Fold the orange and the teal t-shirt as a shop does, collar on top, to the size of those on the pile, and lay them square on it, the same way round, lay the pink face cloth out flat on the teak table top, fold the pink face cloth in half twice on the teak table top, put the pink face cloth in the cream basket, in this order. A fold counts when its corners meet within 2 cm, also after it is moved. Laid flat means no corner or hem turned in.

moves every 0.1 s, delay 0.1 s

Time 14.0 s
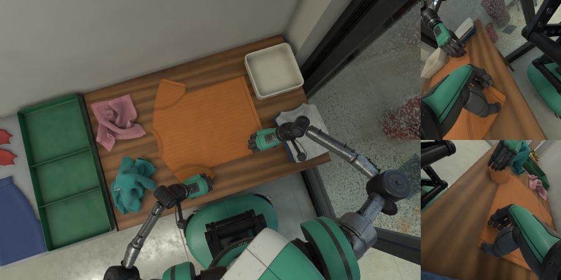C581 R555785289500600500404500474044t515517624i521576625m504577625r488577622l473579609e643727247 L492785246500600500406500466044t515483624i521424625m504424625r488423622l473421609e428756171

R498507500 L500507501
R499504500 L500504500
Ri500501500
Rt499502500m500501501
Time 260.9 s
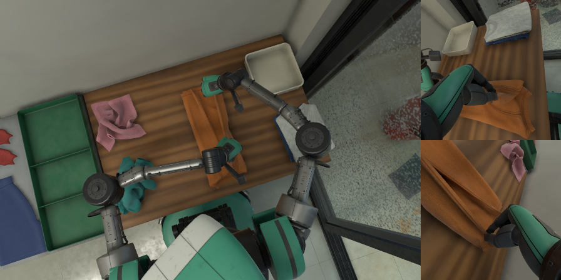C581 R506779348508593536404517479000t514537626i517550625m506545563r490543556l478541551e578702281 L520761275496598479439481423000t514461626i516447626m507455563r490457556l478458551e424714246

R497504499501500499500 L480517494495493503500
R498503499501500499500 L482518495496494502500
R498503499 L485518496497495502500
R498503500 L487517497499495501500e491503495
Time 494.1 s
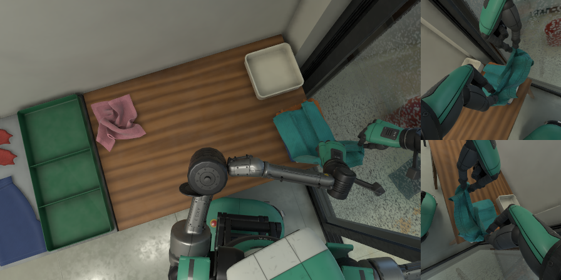C581 R625726283502600494413505549000t515537625i517552626m506545562r490543556l478541551e669699199 L596726271502600493469494405000t515465624i517451625m507455563r489457556l478458551e501673258

R497504505497500499500 L497504505498500499500
R496506508496500499500 L496506508497500499500
R495507509496500499500e496493512 L495507509496500499500e495504503
R495508510496500499500 L495507510496500498500e493508505
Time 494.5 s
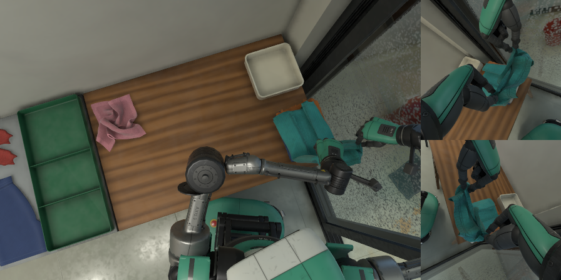C581 R624727285503599490413508549000t515537625i517552626m506545562r490543556l478541551e668698202 L595727273503599490469492405000t515466624i517451625m507455563r489457556l478458551e500675259

R495508510496500498500 L494507511495500498500e491510506
R494509512495500498500 L494509512495500498500
R493509514495500498500 L493510513495500498500
R492510515495500498500 L493510515495500498500
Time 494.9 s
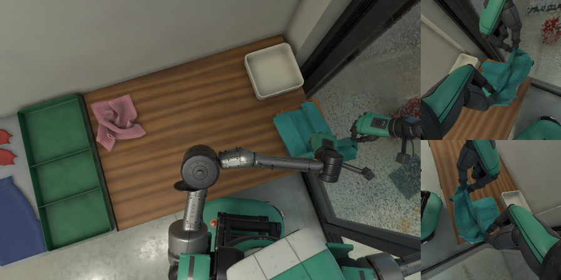C581 R622731289505598483413513549000t515537625i517552626m506545562r490543556l478541551e666696209 L593731277505599484469486406000t515466624i517451625m507455563r489457556l478458551e497678261

R492511515496500498500 L493511516495500498500
R492511516496500498500 L492511517495500498500
R492512518496500498500 L491512517496500499500
R491512519496500499500 L491512518496499499500
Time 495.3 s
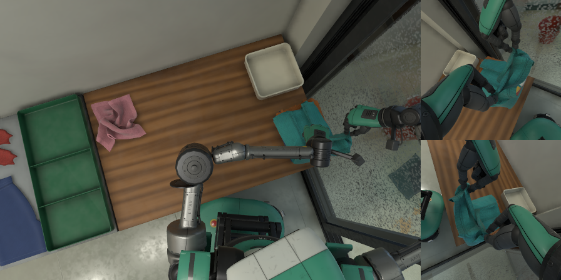C581 R619735295508597477414518548000t515537625i517552626m506545562r490543556l478541551e662695217 L590735284508597477469480407000t515466624i517451625m507455563r489457556l478458551e493683264

R490513519496500499500 L491512519496499498500
R491512518496500498500 L491512519495500498500
R491513518495500498500 L491512519495500498500
R492513517496500498500e482499522 L492513517496500499500
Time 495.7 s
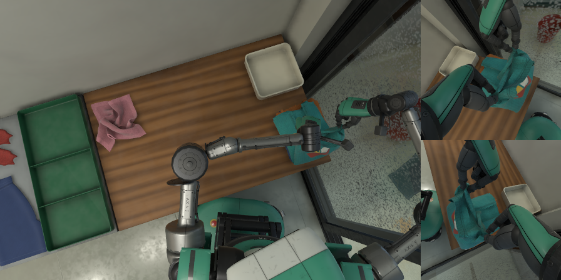C581 R616740303510595471414523546000t515537625i517552626m506545562r490543556l478541551e656695227 L587740291510595471468475408000t515466624i517451625m507455563r489457556l478458551e490689265

R492514516496500499500 L493514516496500499500
R493514515497500499500 L493514515496500498500
R493515514496500499500 L493515514496500498500e497509502
R494514513497500498500 L494514513497500499500
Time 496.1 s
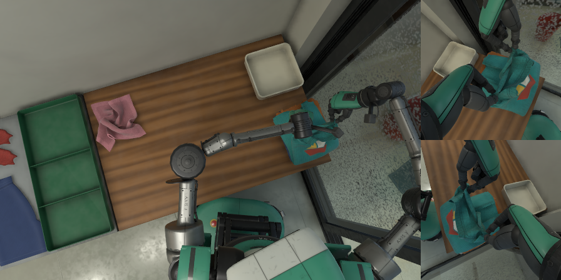C581 R613746309511593465415527545000t515537625i517552626m506545562r490543556l478541551e649696236 L584746297512593465468470410000t515466624i517451625m507455563r489457556l478458551e488694266

R494514512497500498500 L495514512497500499500
R495514510497500499500 L495514511497500499500
R495513510497500499500 L495513510497500499500
R496512509498500499500 L496511508498500499500
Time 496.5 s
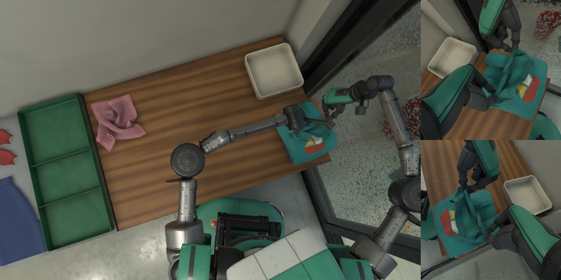C581 R611752314513591460415531543000t515537625i517551626m506545562r490543556l478541551e642699243 L582752302513591461467466412000t515466624i517451625m507455563r489457556l478458551e487698267

R497511508498500499500 L497510508498500499500
R497509506498500499500 L497510506498500499500
R497507505 L498508505498500499500
R498505502499499499500 L498505503
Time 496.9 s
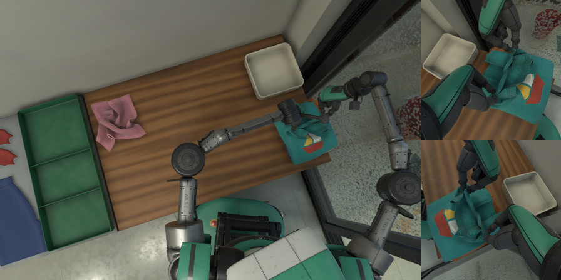C581 R609756317514589458416533542000t515537625i517551626m506545562r490543556l478541551e635701247 L580756305514589458467464413000t515466624i517451625m507455563r489457556l478458551e487701267

hold
R500500500500500500500
hold
hold
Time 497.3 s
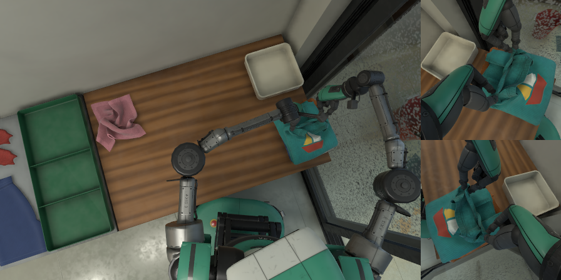C581 R609757317514589457416534542000t515537625i517551626m506545562r490543556l478541551e634702248 L580757306514589457467463413000t515466624i517451625m507455563r489457556l478458551e487702267

R500499499
hold
hold
hold
hold
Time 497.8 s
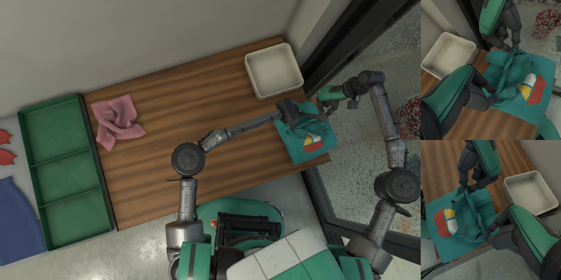C581 R609757317514589457416534542000t515537625i517551626m506545562r490543556l478541551e634702248 L580757306514589457467463413000t515466624i517451625m507455563r489457556l478458551e487702267

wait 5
R500501501 L500501501
R499503503499500500500 L499502502
R498504504 L499504503
R497505504 L498505505499500500500
R498506505 L498506505
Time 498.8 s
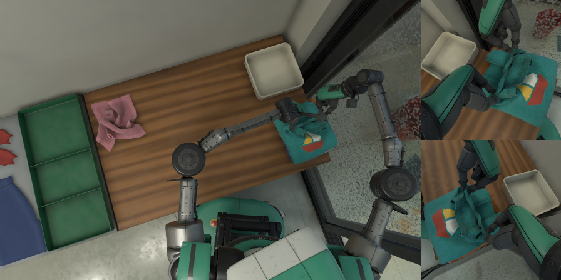C581 R609758318514589456416534542000t515537625i517551626m506545562r490543556l478541551e632703249 L580758307514589457467463413000t515466624i517451625m507455563r489457556l478458551e487703267

R498506505 L498506505
R498506505499500499500 L498506505
R498505505 L497505505
R498505504 L498504505
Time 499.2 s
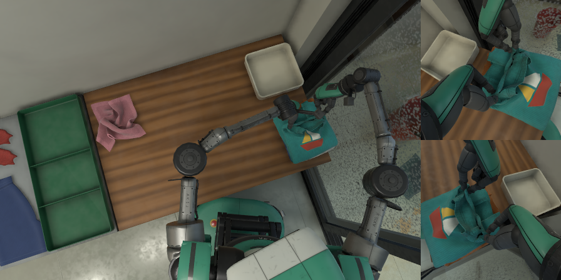C581 R608761320515588456416535541000t515537625i517551626m506545562r490543556l478541551e627705252 L579761309514589456467463413000t515466624i517451625m507455563r489457556l478458551e488705268

R498503503 L498503503499500499500
hold
L499500501
R500500500
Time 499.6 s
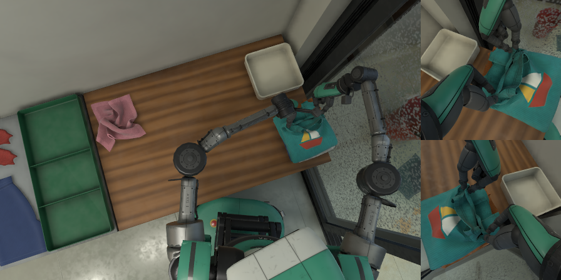C581 R608762322515588456416535541000t515537625i517551626m506545562r490543556l478541551e624707253 L578762310515588455466462414000t515466624i517451625m507455563r489457556l478458551e488706268

L500500500
hold
hold
R499499501 L500499501
Rt502518493i503483492m500499502r500500501l500500501 Lt502482494i503516493m500500502r500500501l500501501
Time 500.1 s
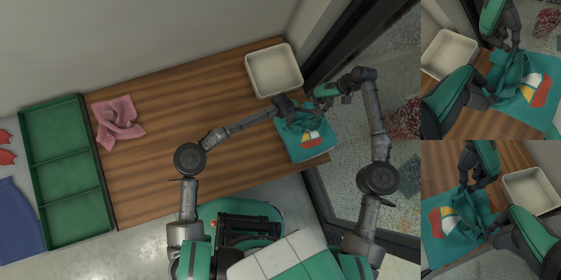C581 R608762322515588456416535541000t515537625i517551626m506545562r490543556l478541551e623707253 L578762310515588455466462414000t515466624i517451625m507455563r489457556l478458551e488706268

R499500502t501506497i501496497m500499506r500500503l500500503 L499500502t501492497i500502498m500501506r500501504l500500503
R499500502t500495499i498509499m500499510r500499506l501498507 L499500502t500503499i498488500m500502508r501502509l500501505
R499500502t499492500i497512500m500499509r500497508l500498504 L499500503t500506500i498486500m500500506r500501505l501502505
R499499502t499491501i497513500m500500502r500498506l500499502 L499499502t500507501i498486500m500500503l501501503
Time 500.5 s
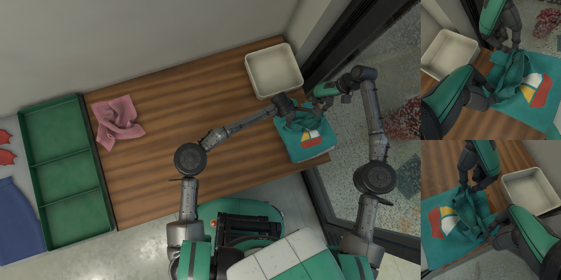C581 R607762323515588456416535541000t516537624i517554625m506544568r490543559l478541554e621707254 L578762311515588455466462414000t515465624i516447625m507456568r490459560l478459554e489706268

Rt500495501i499507501m500500502r500498503l500500502 L499499502t500504501i499493500m500500502r500500502l500500502
R499499501i500502500r500500502 Li500498500m499500502l500500502
Ri500499500 Lm499500502
Rt500501500l500500501 L500500500m500500502r500500502
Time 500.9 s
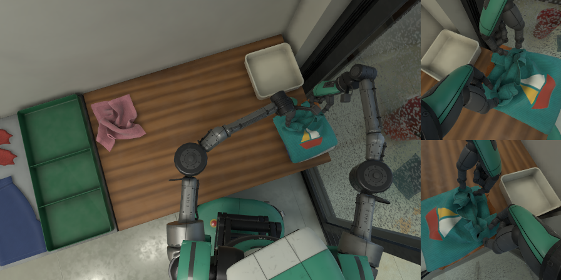C581 R607762323515588456416535541011t515529625i515565626m507543573r490540565l478540558e618708255 L578762312515588455466462414011t515471625i515435625m507456572r490459564l478460557e489706268

R500500500 Li500501500l501500501
Rl501500501 Lm500500501r500501501
hold
Ll500501501
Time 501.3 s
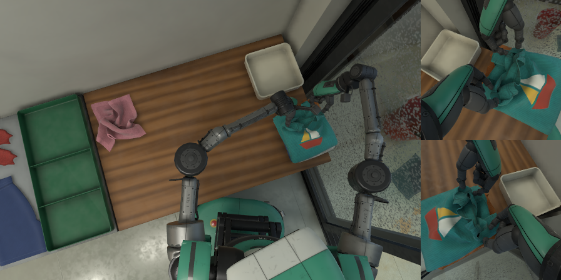C581 R607762323515588456416535541010t515529625i515564625m507543574r490540566l479540559e618708255 L578762312515588455466462414010t515471625i515436625m506457574r490460566l479461559e489706268

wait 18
R499499501502500501500 L499500501502500501500
R499500503504500502500 L499500502504500502500
R499500504506500502500 L498499503506500502500
R498500504506500502500 L498499504507500502500
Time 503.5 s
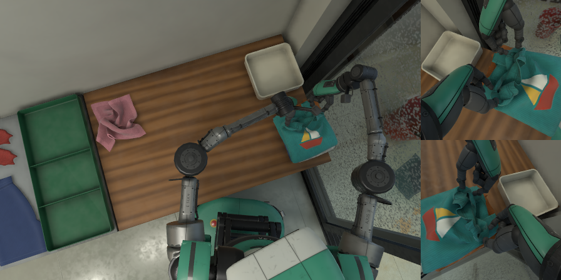C581 R607762324514590459415532542010t515529625i515564625m507543574r490540566l479540559e620707254 L578762313514590458467464413010t515471625i515436625m506457574r490460566l478461560e489706268

R497499505507500503500 L497500506508500502500e498491500
R497500507509500503500 L497500506508500503500
R497500508510500503500e518495492 L497500507509500503500
R497500508510500503500 L497501507510500503500
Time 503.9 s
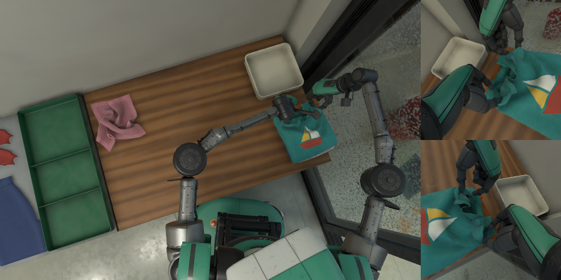C581 R606762327511594469414525545010t515529625i515564625m507543574r490540566l479540559e627707252 L576762315510594468468473409010t515471625i515436625m506457574r490460566l478461560e488703267

R496500509510500504500 L496501509511500503500
R496501509510500504500 L496500509510500504500
R496501510510500504500 L496500509510500504500
R496500510510500503500 L497500509510500503500
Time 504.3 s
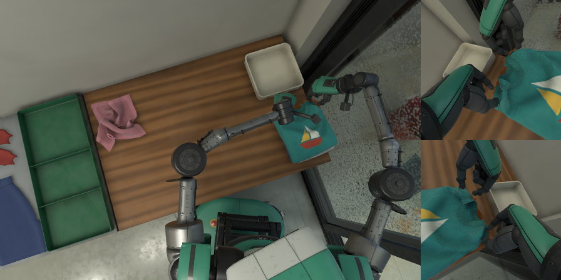C581 R604763331506598482413514548009t515529625i515564625m507543574r490540566l479540559e632706249 L575763320506598482469485406010t515471625i515436625m506457574r490460566l478461560e487701267

R496500509510500503500 L496500509510500503500
R496499508509501503500 L496500508509500503500
R497499508508500503500 L497499508508500503500
R498499507507500503500 L497499507507500502500
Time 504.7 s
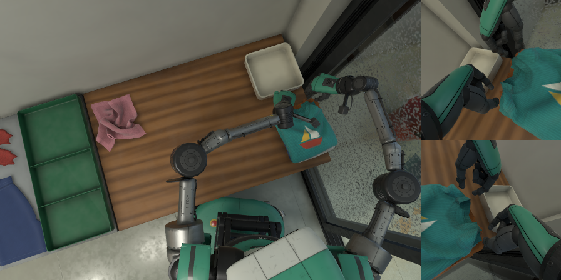C581 R602763336502600495413504550009t515529625i515564625m507543574r490540566l479540559e636707247 L573763324502600495470496405010t515471625i515436625m506457574r490460566l478461560e487699267

R498499506506500502500 L498499506506500502500
R498499505505500502500 L497499505505500502500
R498499503504500501500
hold
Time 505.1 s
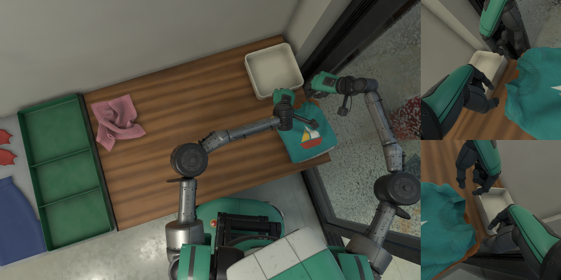C581 R601763338499600503413498549009t515529625i515564625m507543574r490540566l479540559e637708246 L572762327499600503469503405010t515471625i515436625m506457574r490460566l478461560e488698267

hold
hold
R500496500 L500497499500500499500t500495500i500504501
R500494499 L500494499
R501491499501500500500 L500491498501501498500t500497499i500502499
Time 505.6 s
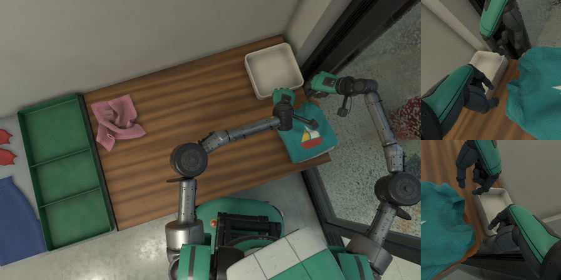C581 R601762338499600504413497549009t515529625i515564625m507543574r490540566l479540559e638708246 L572762327499600503469503405009t515470625i515436626m506457574r490460566l478461560e487698267

R501491499 L501491497501501498500t500499500i500502500
R501490499501500501500 L501490496501501498500i500501500e496493499
R500490499501500501500 L501491496501501498500e496494499
R501489499 L501492495501502497500e494495499
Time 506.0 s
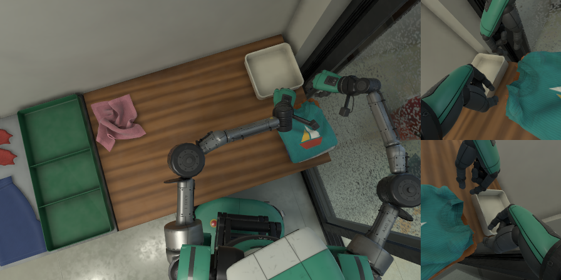C581 R601759338498600505413496549009t515529625i515564625m507543574r490540566l479540559e639707245 L572759326502600504468505405004t515467624i516439626m506456574r490460566l478461560e486697267

R502488498501500500500 L503495493501502497500
R502487497501500500500 L504497491501502496500
R503487496 L505499489500502496500
R503486495 L507499486500502495500
